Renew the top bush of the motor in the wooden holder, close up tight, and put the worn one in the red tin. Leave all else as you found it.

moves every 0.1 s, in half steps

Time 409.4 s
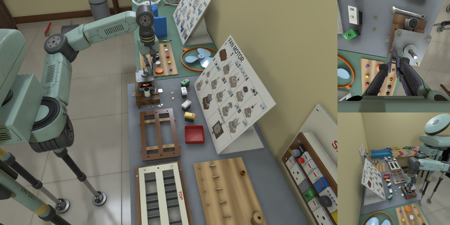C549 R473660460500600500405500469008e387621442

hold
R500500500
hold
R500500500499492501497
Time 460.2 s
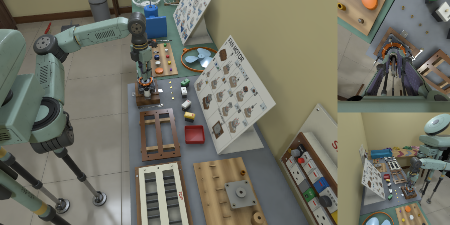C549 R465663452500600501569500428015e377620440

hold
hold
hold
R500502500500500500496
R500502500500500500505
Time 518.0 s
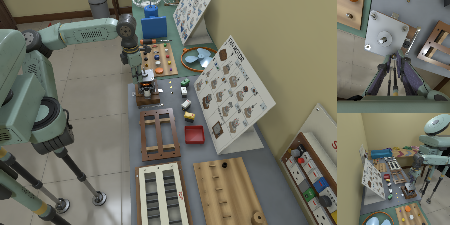C549 R457660442500600500556500417014e368611434

R504500496500388500500e504500502
R506500497500388500500e506496500
R507500499500388500500e507498502
R504500499500398500492e506502503
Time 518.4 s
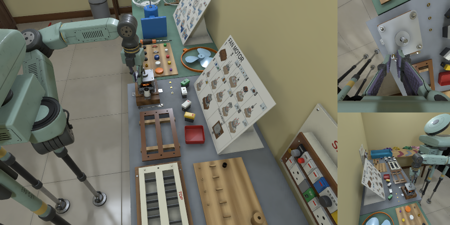C549 R458660441500600500599500488014e369611434

R503500500500438500500
R500500500500478500500
R500500500500496500500
hold
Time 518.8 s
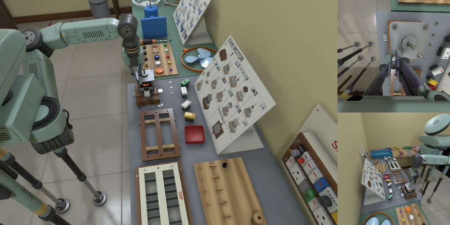C549 R458660441500600500599500516008e369610434

hold
R500500500500508500497
R497500500500546500500
R496500501500586500500e501540516
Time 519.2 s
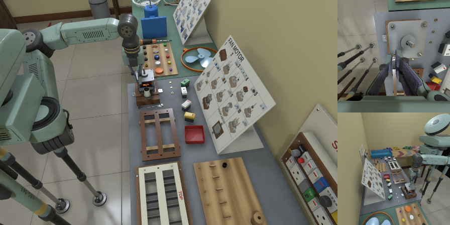C549 R458660441500600500600500501007e369612435

R496500501500602500500
R494500503500608500500e500526508
R496500504500608500500e497510503
R497500506500608500500e496498498
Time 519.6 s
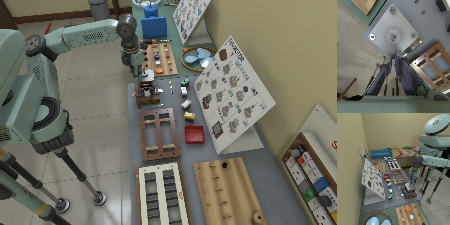C549 R457660441500600500572500430007e369618437

R497500506500610500500e499498499
R500500506500610500500e501506501
R500500506500610500500e500502500
R501500504500606500500e501500501
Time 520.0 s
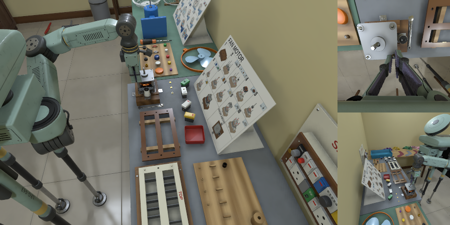C549 R457660443500600500498500400007e368619437

R503500506500608500500e501494499
R504500504500606500500
R504500504500608500500e504500502
R506500503500606500500e503496500
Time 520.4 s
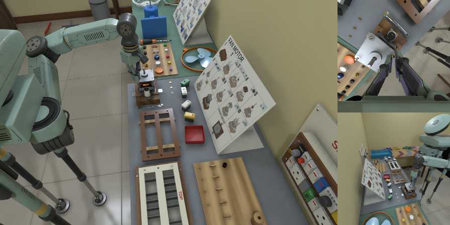C549 R457660444500600500427500432007e369619437

R506500503500608500500e503488497
R506500500500608500500e504500502
R506500500500610500500e504500502
R507500499500600500507e507498502
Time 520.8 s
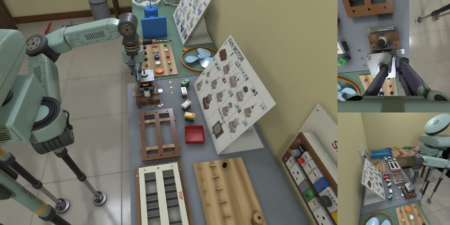C549 R458660444500600500400500508007e370618437

R504500499500560500500
R501500499500524500500
hold
hold
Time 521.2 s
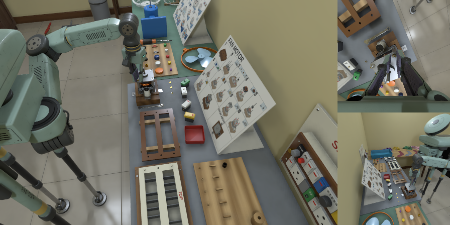C549 R459660444500600500406500535014e371618438

hold
R497500494
R496500490500490500500
R496500493500450500500
R499500499500408500500e492460483
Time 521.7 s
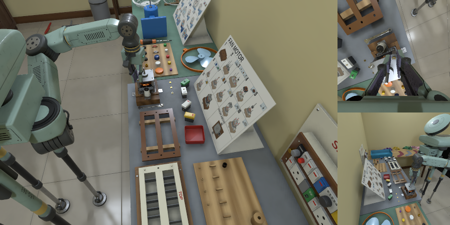C549 R458660442500600500402500519014e370617437

R500500500500388500500
R500498500500382500500e498480491
R500500500499384499500e499496499
R500500500499384499500e499504501
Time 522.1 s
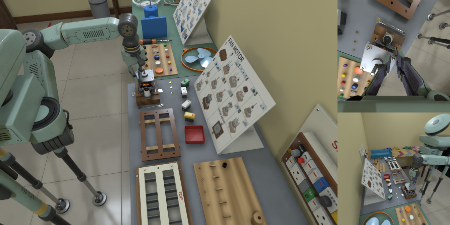C549 R458660442500600500422500438014e369611434

R500500500500384500500e500496497
R500500500500384500500e501498499
R500500500500386500500e501502501
R501500501500390500500e501508504
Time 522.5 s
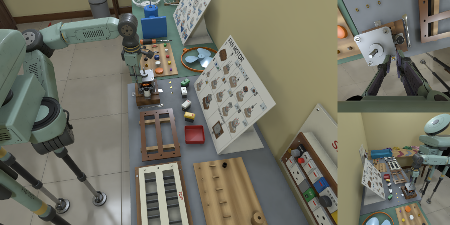C549 R458660442500600500498500400014e369611434

R507502502501434501500
R510502502500476500486
R507502502
hold
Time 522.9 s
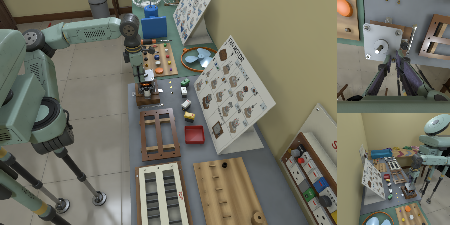C549 R460660443500600500528500404010e370611435

hold
hold
hold
hold
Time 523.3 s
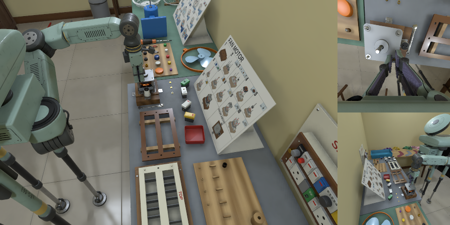C549 R460660443500600500528500404007e370611435

hold
hold
hold
R501504499500522500500
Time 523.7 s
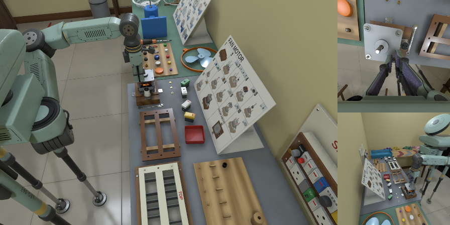C549 R460660443500600500528500404007e370611435

R501504499500544500500
R502504496500552500500
R500504497500548500500
R501504499500536500500
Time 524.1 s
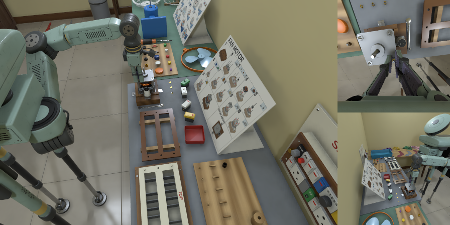C549 R460660442500600500495500400007e371615436

R501504499500526500500
R501504499500520500500
R501502499500518500500
R501502499500520500500
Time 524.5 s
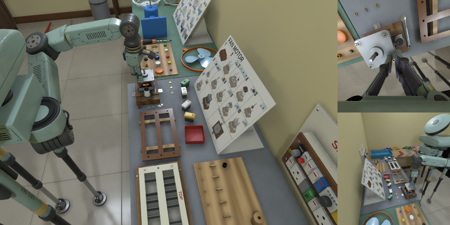C549 R460660442499600500480500402007e371616437

R501502499499520499500
R501502499499518499500
R501502499500518500500
R501502499501518499500
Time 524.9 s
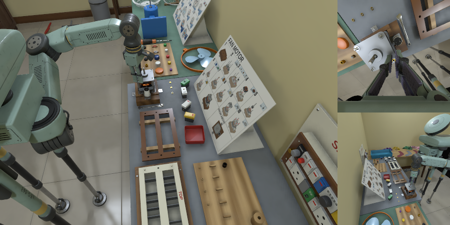C549 R460660442499600500468500405007e372617438

R500500500500494500500
hold
hold
hold
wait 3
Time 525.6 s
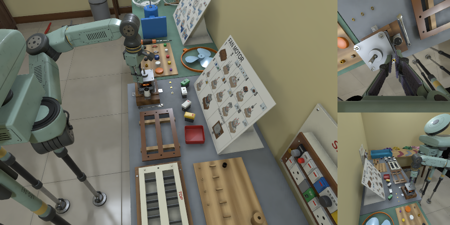C549 R460660442499600500470500405007e372617437

R500502500499516499500
R500502497500532497500
R500502497501538499500
R500502497500538500500
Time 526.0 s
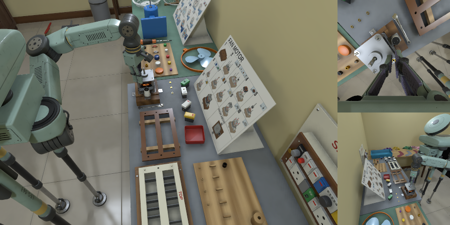C549 R459660442500600500454500411007e371619438

R500502497500538500500e499498499
R500502497500536500510e493482493
R499502499500522500507
R500502500
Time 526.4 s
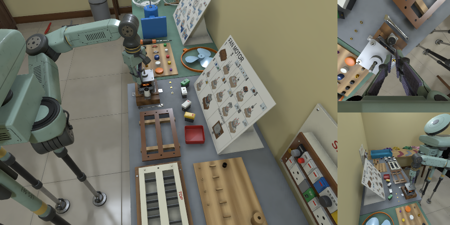C549 R459660441500600500435500424013e371618437

hold
hold
hold
R500488500
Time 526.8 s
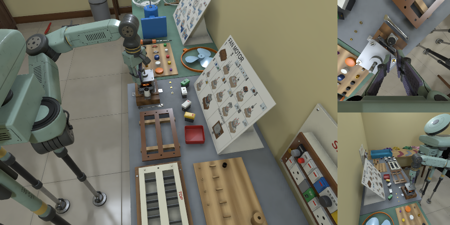C549 R459660441500600500434500425014e371618437

R500472500
R503456500500498500500
R510448502499492501500
R541452509500476500500
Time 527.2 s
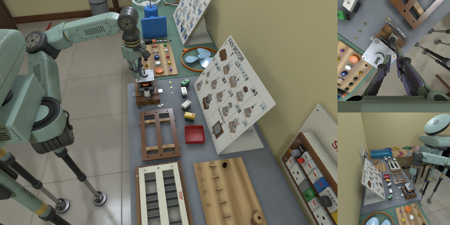C549 R460652442500600500436500423014e373613437

R574468516500460500500
R594502520500456500500e590488513
R601534522500456500500e597516520
R597562520500458500500e588532520
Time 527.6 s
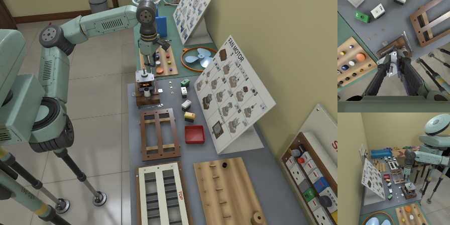C549 R479651445500600499463499407014e391611439

R587576518501462499500e576534515
R573588515503466497500
R560596513501470499500
R541596509501476499500
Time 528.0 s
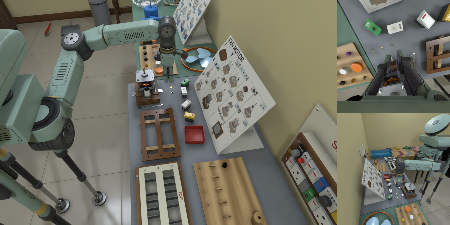C549 R495669449499600499488499401014e406618442

R524588505501484499500
R510564502501492499500
R503544500500496497500
R499522499
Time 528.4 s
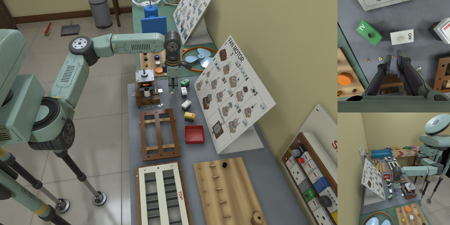C549 R498683449500600499496499400014e408625443

hold
R500500500
hold
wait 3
R500508500501504501500
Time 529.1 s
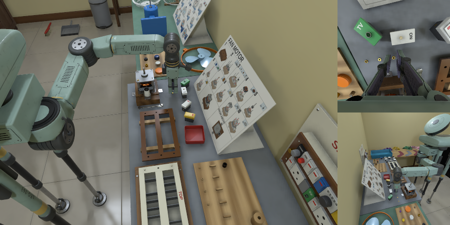C549 R498684449500600499496499400014e408626443

R500516500501506501500
R501520499
R500516500
R500508500
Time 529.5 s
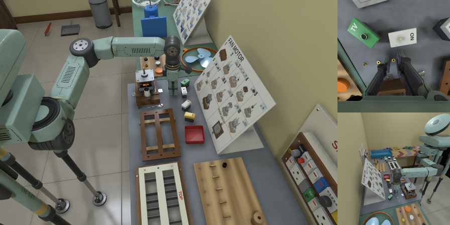C549 R498688449500600500494500400014e408627443

hold
R500500500500500500492
hold
hold
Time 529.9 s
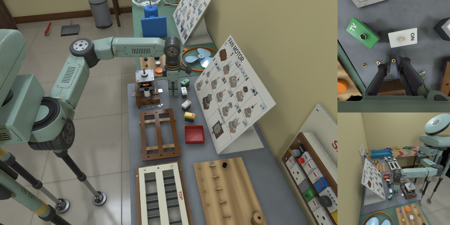C549 R498688449500600500494500400010e408627443

hold
hold
hold
R500500500500500500497
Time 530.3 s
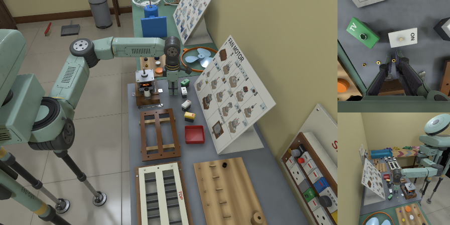C549 R498688449500600500494500400007e408627443

hold
hold
hold
hold
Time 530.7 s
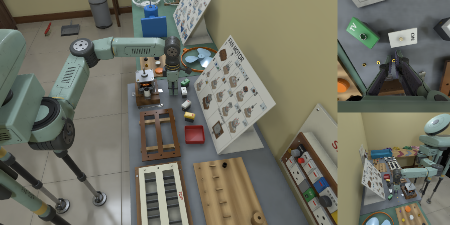C549 R498688449500600500494500400007e408627443

R500488500500498500500
R499474501500494500500
R497454503500480500500
R493438504500462500500
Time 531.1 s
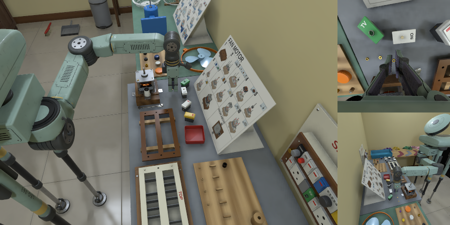C549 R498681450500600500505500400007e408624443

R484420506500436500500
R473412511500412500500
R464414517500398500500
R458432516500394500500e467454484
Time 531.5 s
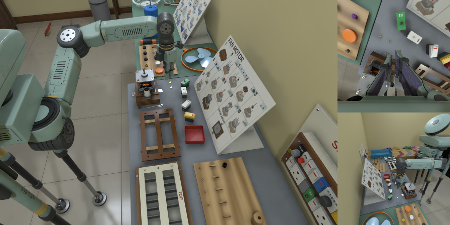C549 R491663453500600500566500425007e403612440

R457444518500390500500e466478493
R455452519500388500500e467500500
R454462520499390501500e470500500
R454470520499390501500e470502500
